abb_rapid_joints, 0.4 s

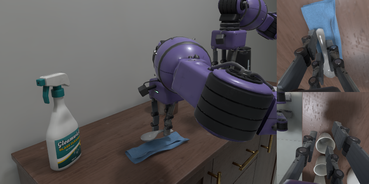R joints 151 50 -70 101 -63 102 6, 499 62 191, 0 0 -100, 99 -11 0, 26. L joints 131 104 -79 114 104 -90 -62, 560 325 60, 6 -1 -100, -98 21 -6, 13. Torso joints 195. Camera 124 871 419, 68 -67 -32, -71 -71 -2
T_ROB_R: MoveAbsJ [151.1,49.6,-70.3,101.3,-62.7,102.0,5.6], vmax, fine, tool0;
T_ROB_R: g_MoveTo 25.6;
T_ROB_L: MoveAbsJ [130.6,103.6,-78.7,113.9,103.8,-90.2,-61.7], vmax, fine, tool0;
T_ROB_L: g_MoveTo 13.2;
Set_torso [195.4];

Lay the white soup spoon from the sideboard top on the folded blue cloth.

T_ROB_L: MoveAbsJ [127.1,103.8,-79.9,115.4,102.0,-86.0,-61.4], vmax, fine, tool0;
T_ROB_L: g_MoveTo 7.7;
